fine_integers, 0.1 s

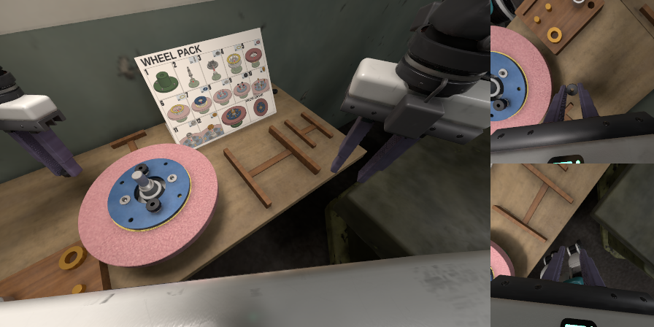R 300 -210 222, 0 0 -100, -54 -84 0, 35. L 408 383 144, -19 3 -98, 14 99 0, 26. Base. Head -5 54. Camera 143 -7 481, 58 -6 -81, -9 -100 0
29991,-20995,22169,30145,-8838,12,3509,40793,38331,14450,-2090,-29371,-277,2635,0,0,0,-946,9433

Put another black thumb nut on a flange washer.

30008,-20997,22144,30147,-8840,13,3509,39066,35462,15508,2774,-29219,247,0,-28,0,4,-961,9434
